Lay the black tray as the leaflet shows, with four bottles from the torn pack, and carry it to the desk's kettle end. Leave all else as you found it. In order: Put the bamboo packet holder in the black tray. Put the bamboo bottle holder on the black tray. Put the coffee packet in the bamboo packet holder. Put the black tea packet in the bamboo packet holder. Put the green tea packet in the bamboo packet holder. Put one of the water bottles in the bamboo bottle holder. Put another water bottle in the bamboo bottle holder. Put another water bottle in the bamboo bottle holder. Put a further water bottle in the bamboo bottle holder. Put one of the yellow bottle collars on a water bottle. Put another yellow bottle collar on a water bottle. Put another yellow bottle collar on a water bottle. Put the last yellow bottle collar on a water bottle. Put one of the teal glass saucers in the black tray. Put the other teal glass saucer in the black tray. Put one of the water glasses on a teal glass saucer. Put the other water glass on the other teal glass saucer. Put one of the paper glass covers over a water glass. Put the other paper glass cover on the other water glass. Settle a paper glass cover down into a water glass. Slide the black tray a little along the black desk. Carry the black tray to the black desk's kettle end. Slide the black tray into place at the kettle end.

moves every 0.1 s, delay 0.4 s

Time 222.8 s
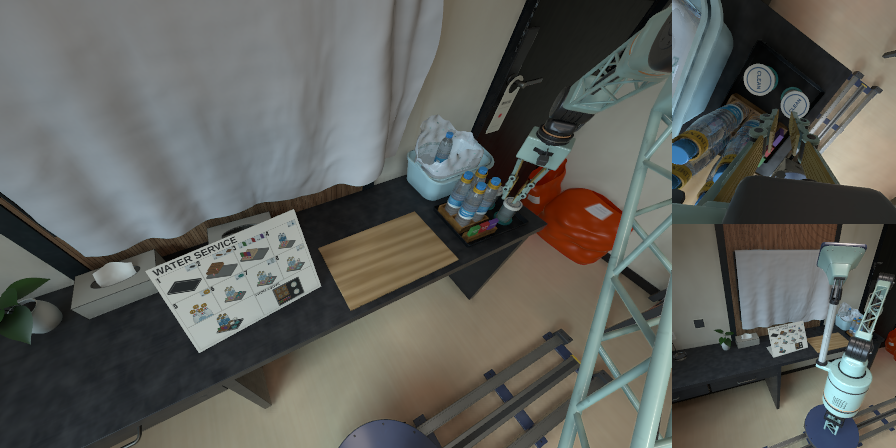C550 R664669432500600501574501432024e618517345

R501518477499516500500
R502533480499514501500
R501543487499509501500
R500542493499504500500
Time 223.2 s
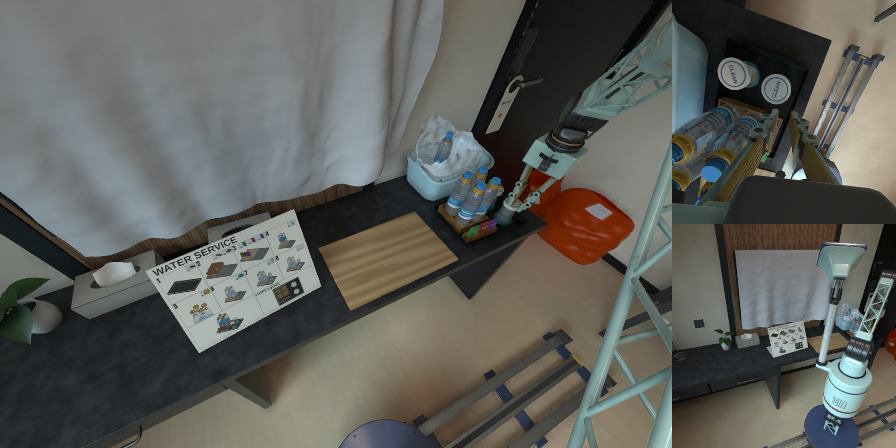C550 R665669421500600501552500415024e619511340

R500531498
R500519500
R500507500
hold
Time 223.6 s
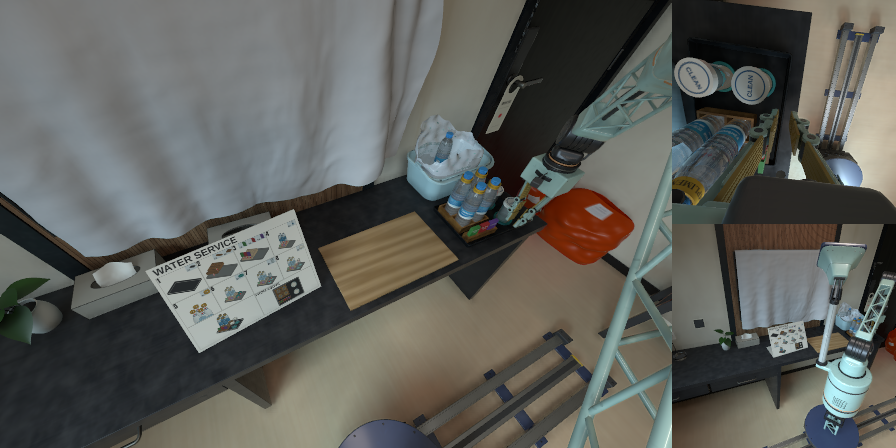C550 R665684415499600500539500408024e623517342

hold
R500500500
R500501500
R500504500
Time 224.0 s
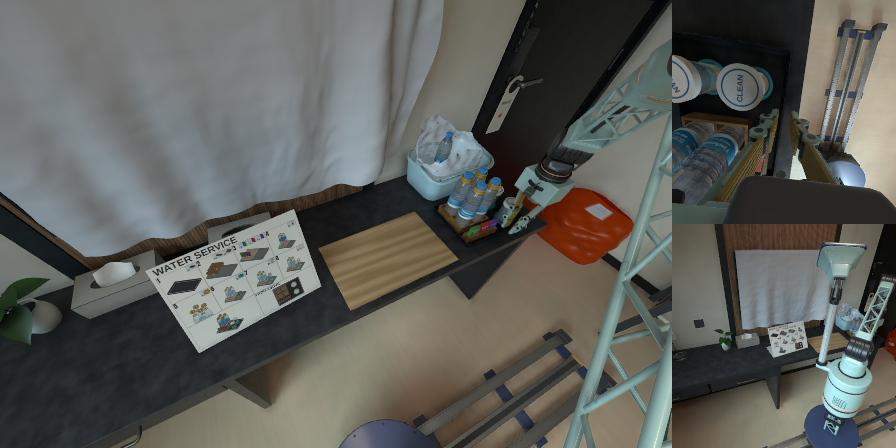C550 R665690415500600500539500408024e624520344

R500507500
R500513500500501500500
R500516500
R500515501
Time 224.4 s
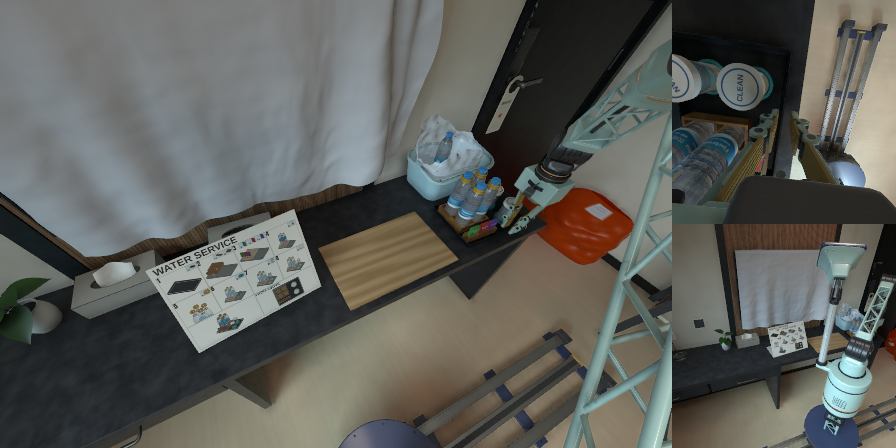C550 R665690415500600500539500408024e624521344

R500510501
R500505500
hold
hold
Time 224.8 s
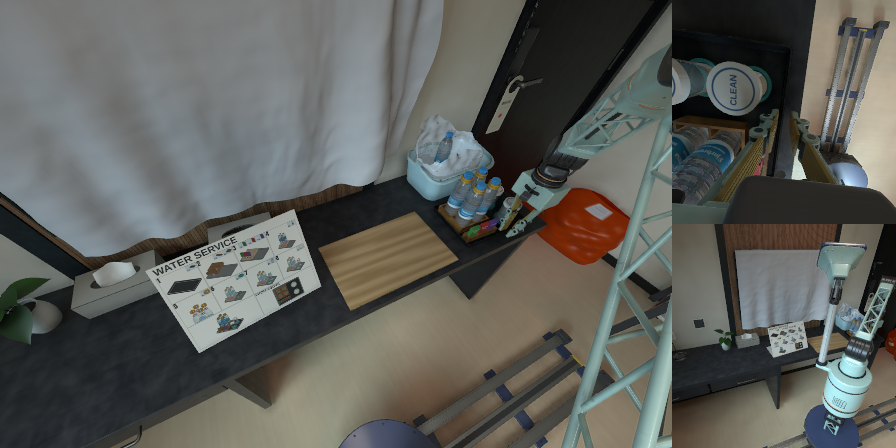C550 R665696415500600499539500408024e625525346

R500499500501500500476
hold
hold
hold
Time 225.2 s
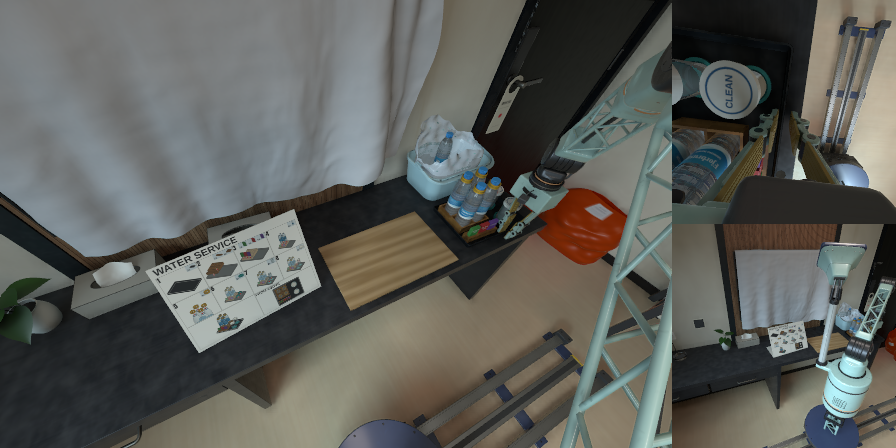C550 R665697415500600500539500408024e625526346

hold
hold
hold
hold
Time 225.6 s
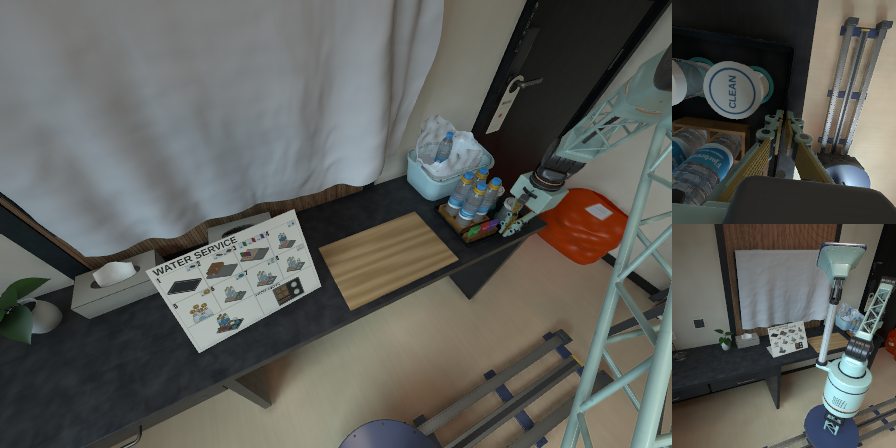C550 R665697415500600501539501408005e625525346

hold
hold
hold
hold
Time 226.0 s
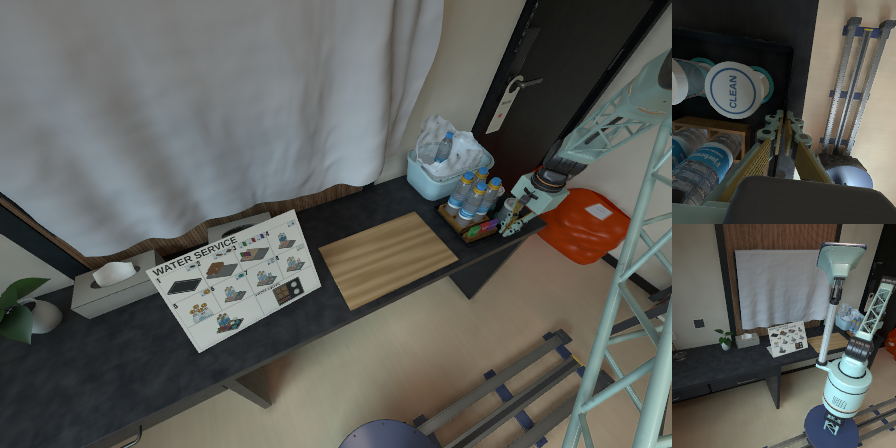C550 R665697415499600503538504408004e626524345

R501500498
R502500495
R505500489
R508500482
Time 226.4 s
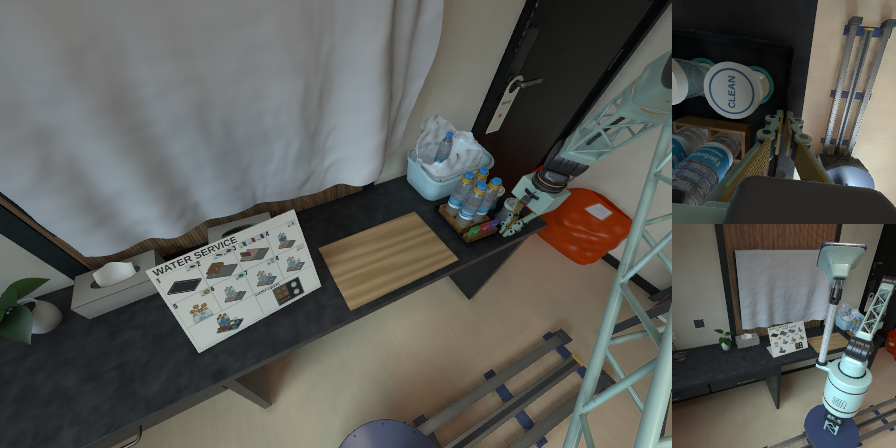C550 R665697415499600503538503408004e626524345

R510500476
R511500473
R512500472
R512500472
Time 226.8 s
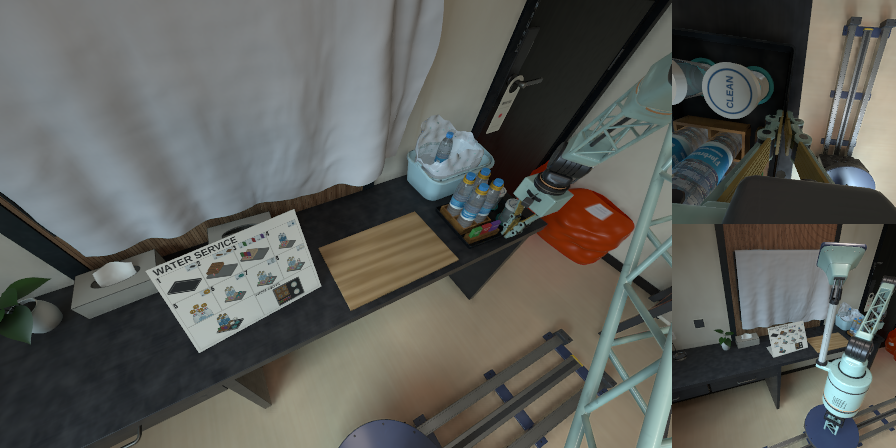C550 R667697411499600504537504407004e628523343

R512500471
R512500471
R512500472
R511500473
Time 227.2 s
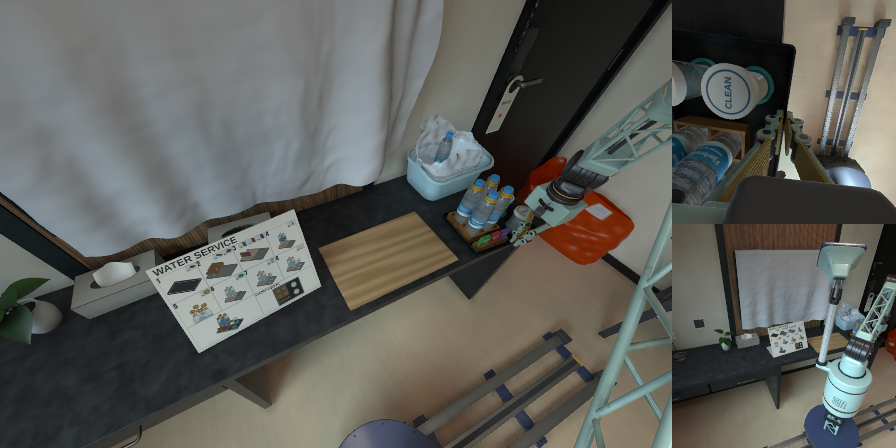C550 R672697400499600505537505407004e632519337

R510500477
R509500481
R506500487
R503500492
